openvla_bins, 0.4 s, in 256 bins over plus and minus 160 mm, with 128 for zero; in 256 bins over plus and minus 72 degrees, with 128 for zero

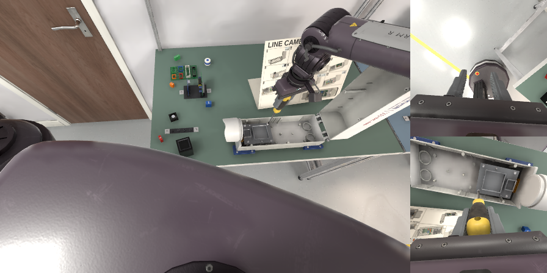R 280 -124 653, 0 41 91, -94 32 -14, 31. L -486 61 569, 0 41 91, 76 -59 26, 44. Base. Head 20 66. Camera 1599, 0 -41 -91

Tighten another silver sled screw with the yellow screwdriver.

127 130 127 129 93 49 0 128 128 128 128 128 128 101 128 128 128 128 128
